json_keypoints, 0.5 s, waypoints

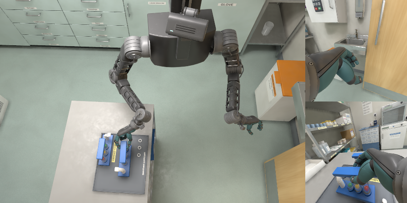R 478 -360 176, 74 -14 -65, -11 -99 9, 31, tips 15 24 124, 24 70 126, 6 70 125, -10 42 56. L 414 458 93, 45 38 -81, 45 -88 -16, 41, tips 15 -19 124, 24 -75 125, 6 -75 125, -10 -40 66. Camera 848 -164 1570, -42 0 -91, 6 100 -3
{"right": {"points": [388.8, -343.8, 254.3, 480.6, -334.9, 173.4, 475.2, -385.9, 178.0], "thumb": [14.9, 23.7, 124.3], "index": [23.6, 70.4, 125.5], "middle": [6.4, 69.8, 124.9], "ring": [-10.0, 42.0, 56.2]}, "left": {"points": [359.8, 412.7, 190.3, 427.8, 430.8, 88.4, 400.4, 484.7, 98.0], "thumb": [15.4, -18.6, 124.2], "index": [24.1, -75.0, 125.1], "middle": [6.4, -74.7, 125.3], "ring": [-10.3, -40.3, 65.6]}}

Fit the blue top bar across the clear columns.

{"right": {"points": [382.7, -349.7, 246.0, 475.4, -349.7, 167.6, 471.1, -385.9, 171.1], "thumb": [16.1, 37.7, 121.0], "index": [22.8, 63.0, 124.1], "middle": [5.5, 63.5, 123.2], "ring": [-10.0, 42.4, 55.7]}, "left": {"points": [360.3, 413.0, 190.6, 428.4, 431.3, 88.8, 400.9, 485.1, 98.4], "thumb": [15.7, -18.5, 124.1], "index": [24.2, -76.0, 124.8], "middle": [6.5, -74.7, 125.3], "ring": [-10.3, -40.5, 65.4]}}
